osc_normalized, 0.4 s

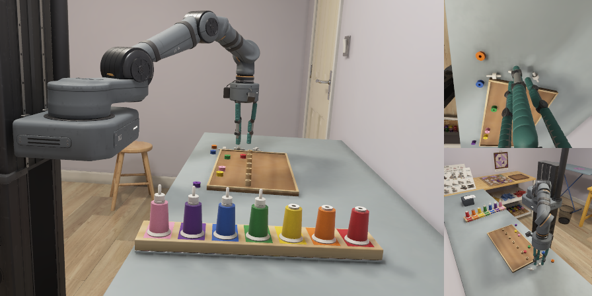R 430 527 44, 1 0 -100, 53 85 1, 34. Base. Camera 431 -923 335, -5 97 -22, 100 6 5

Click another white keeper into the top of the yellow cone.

[0.001, -0.006, -0.079, 0.000, 0.000, 0.000, 0.47, 0.000, 0.000, 0.000]
